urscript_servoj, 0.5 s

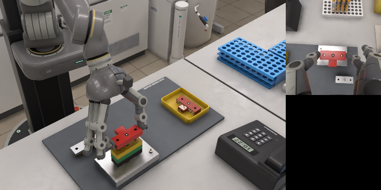R joints 20 14 20 103 -10 38 71, 698 -4 129, 51 6 -86, 14 -99 1, 79, tips 0 -53 176, 30 95 176, 0 49 178, -30 102 174. Torso joints 594. Base. Camera 1232 -297 769, -64 41 -65, 53 85 2
servoj([0.3410, 0.2475, 0.3469, 1.8053, -0.1827, 0.6574, 1.2419])
rq_move(123)
set_thumb([0.000, -0.053, 0.176])
set_index([0.030, 0.095, 0.176])
set_middle([0.000, 0.049, 0.178])
set_ring([-0.030, 0.102, 0.174])
set_torso([0.594])
set_base([0.000, 0.000, 0.0000])

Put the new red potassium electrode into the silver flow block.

servoj([0.3389, 0.2526, 0.3447, 1.8116, -0.1812, 0.6439, 1.2472])
rq_move(148)
set_thumb([0.000, -0.043, 0.175])
set_middle([0.000, 0.034, 0.176])
set_ring([-0.030, 0.107, 0.170])
